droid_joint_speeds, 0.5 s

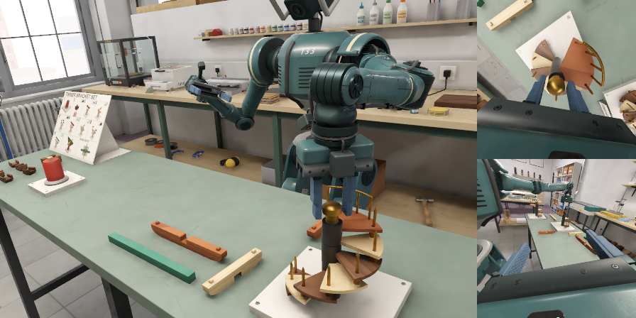R joints -2 33 25 129 -60 83 -67, 324 -194 275, 17 98 -7, 92 -13 36, 110. L joints 86 53 -69 48 -103 101 -126, 542 522 195, 1 -1 -100, -87 48 -2, 41. Torso joints 460. Base. Camera 959 878 498, -52 -78 -35, -81 58 -8

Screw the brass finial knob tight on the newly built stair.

[0.00, 0.00, 0.00, 0.00, 0.00, 0.00, 0.00, 0.00, -0.04, -0.01, 0.08, 0.00, -0.06, 0.02, 2.01, 0.63, 0.000, 0.000, 0.000, 0.000]
